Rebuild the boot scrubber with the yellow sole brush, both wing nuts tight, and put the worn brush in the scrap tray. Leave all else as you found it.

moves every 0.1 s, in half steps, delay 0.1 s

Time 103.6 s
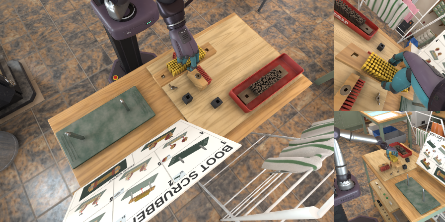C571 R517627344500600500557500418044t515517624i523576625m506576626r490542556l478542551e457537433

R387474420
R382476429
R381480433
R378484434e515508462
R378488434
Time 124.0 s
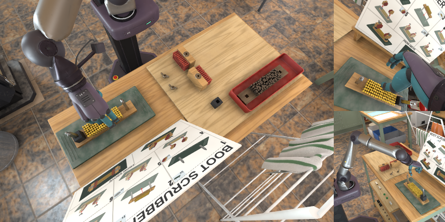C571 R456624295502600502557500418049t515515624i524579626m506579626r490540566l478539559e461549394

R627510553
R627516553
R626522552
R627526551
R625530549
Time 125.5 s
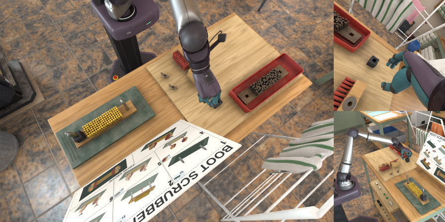C571 R541641316500600501557501418049t515515624i524579626m506579626r490540566l478539559e491553413

R575530494
R543534497
R517526499
hold
hold
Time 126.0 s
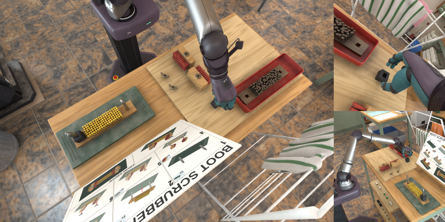C571 R555647315500600501557500418049t515515624i524579626m506579626r490540566l478539559e502561410

hold
R497498501499500502500
hold
R496506500
R494520498500502500500
R492534497
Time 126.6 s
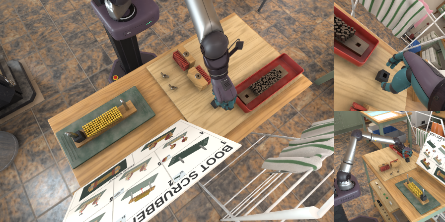C571 R555648315500600500557500418049t515515624i524579626m506579626r490540566l478539559e502562410

R496538500
R496532500t500506500i500494500m500495500e512512493
R497520501
Ri500494500m500494500
Rt500504500i500494500m500494500
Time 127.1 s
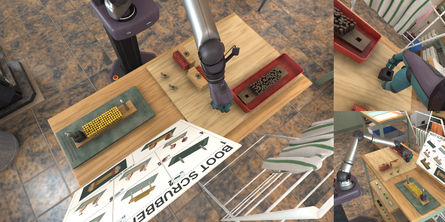C571 R554655315500600500556500417041t515519624i524574626m506575626r490540566l478539559e504564409

Rt500504500i500494500m500494500
Rt500504500i500493500m500494500
Rt500504500i500493500m500494500
Rt500499500i500498500m500494500
Rt501508498i499496498m500497498r500500499
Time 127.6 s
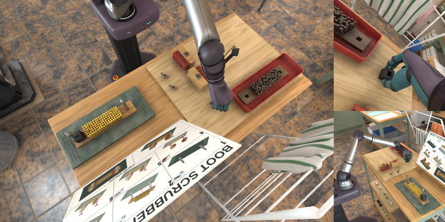C571 R554655315500600500556500417030t515522625i524566626m506567626r490540566l478539559e504564409

Rt502518496i499493497m500495497r500500497l501500498
Rt502525493i499490497m499492496
Rt502523494r500500497l501500497
Ri498488497m499490496r500500497
Rl500500498
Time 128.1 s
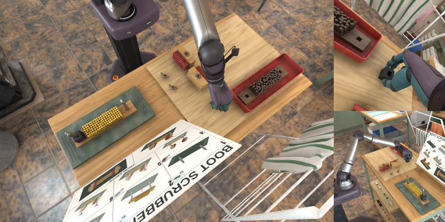C571 R554655315500600500556500417027t515524624i524566626m506566625r491540563l479540557e504564409

Rr500500497l500500498
hold
R494498498r500500497l500501498
hold
hold
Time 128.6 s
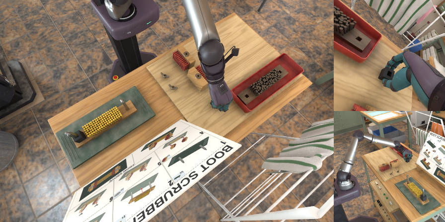C571 R554655315500600500556500417027t515524624i524566626m506566625r491540559l479540553e504564409

Rr499501499l500501498
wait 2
R494478501t501522494r500501499
R487458501
R466444504
R440446509r500502499
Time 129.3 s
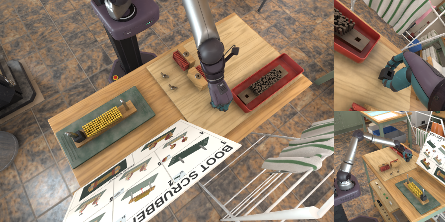C571 R553652315500600500556500417027t514524624i524565626m506566625r490541557l478541551e503563409

R409452513
R385458516
R373462516
R371462512
R370462507503500499500
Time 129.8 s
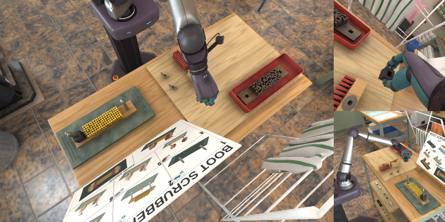C571 R534642317500600500556500417027t514524624i524565626m506566625r490543556l478541551e489551413

R370460499e430466512
R369458492
R373458487
R373458483
R374458481
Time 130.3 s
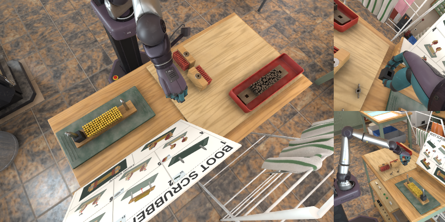C571 R507634316500600501556500417027t514524624i524565626m506566625r490543556l478541551e473543415

R373456480501500498500
R373456480
R373456480
R376458482503500499500e480502483
R387464484
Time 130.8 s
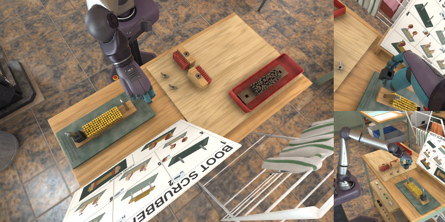C571 R479625311501600501556500417027t514524624i524565626m506566625r490543556l478541551e464541414

R404476486
R432494492
R458510495
R479514499
hold
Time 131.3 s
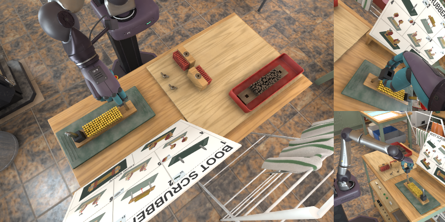C571 R460621308501600502556501417027t514524624i524565626m506566625r490543556l478541551e461542409

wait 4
R501500503
hold
hold
R501498503
Rt503522494m500491497
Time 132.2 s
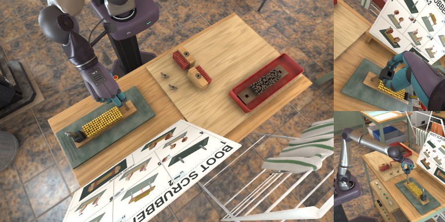C571 R460622308501600502556501417027t514524624i524565626m506566625r490543556l478541551e461542409

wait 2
R499500502500502500500
R500504504
R501510506500504500500
R501512506
R501512503
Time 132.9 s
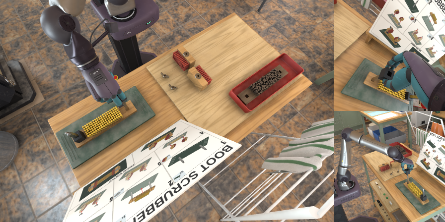C571 R460623308501600502555501417027t514524624i524565626m506566625r490543556l478541551e461542409

R499512502
R498514503
R498514503
R499512502
R499512502
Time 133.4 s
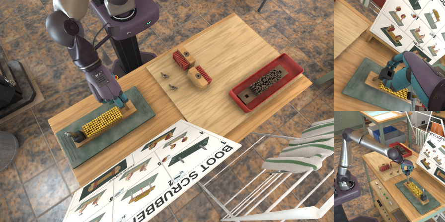C571 R460626309501600503555501416027t514524624i524565626m506566625r490543556l478541551e461543408

R499512502
R499512502
R499512502
R499510502
hold
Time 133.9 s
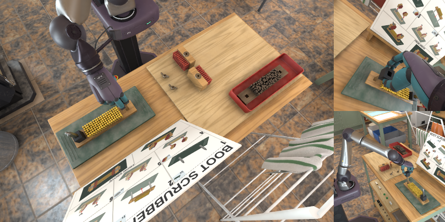C571 R460629309501600502554501416027t514524624i524565626m506566625r490543556l478541551e461543407

hold
hold
R499522502
R499546502
R499572502
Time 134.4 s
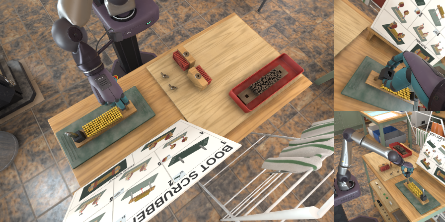C571 R460632309501600502555501416027t514524624i524566626m506566625r490543556l478541551e461543407

R498582503
R498576503
R498564503e506516466
R499540502
R499520502t502517496i499490497m500493498
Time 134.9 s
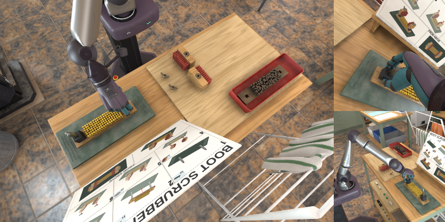C571 R460648309501600503555501416027t514524624i524566626m506566625r490543556l478541551e462546399

R499508502t501506499i500497499m500498499
Rt500499500i500501500m500501500
Rt500497500i500503500m500503500
Rt500495500i500505500m500505500
Rt500492500i500511500m500508500r500498504l500500503
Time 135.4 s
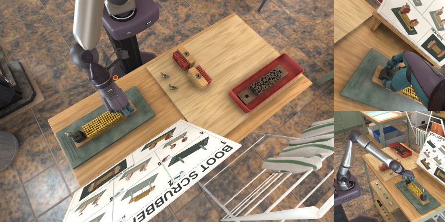C571 R460650309501600502555501416032t514522624i524568626m506569625r490543556l478541551e463547398

Rt500496500i500508500r500499504l500499503
Ri500504500m500503500r500498507l501498506
R499496502t501501500
R499476502i500499500r500500503l500500503
R499454502r500500502l500500502
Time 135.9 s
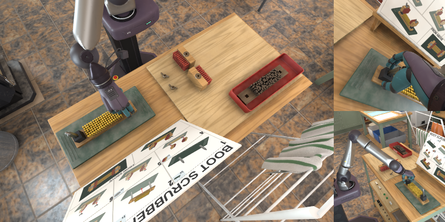C571 R460649309501600502555501416044t515517624i524577626m506576626r490540563l479539557e463547398

R499430502r500500502l500500502
R499420502
R499412502r500500501
R499412502500502500500t500495500i500505500m500506500
R507422504501504498500t500484500i500516500m500516500
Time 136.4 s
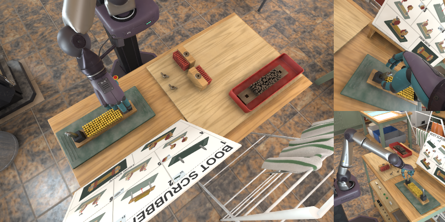C571 R460634309501600502554501416044t515517624i524576626m506576626r490541565l479539559e462544405

R515436510500510500500t500485500
R534462517500520500500
R550486525500530500500
R567506533500538500500
R574514536499542502500e527492558
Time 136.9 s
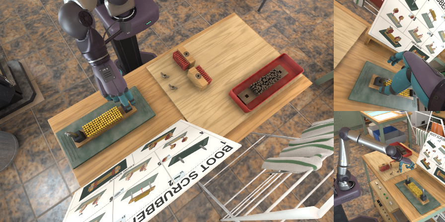C571 R467624312502600502543501410075t515502624i524592626m506592625r490541566l479539559e462541414

R579516539499544502500
R582516539499546502500
R582516539500548500500
R582516539500548500500
R584516540500548500500
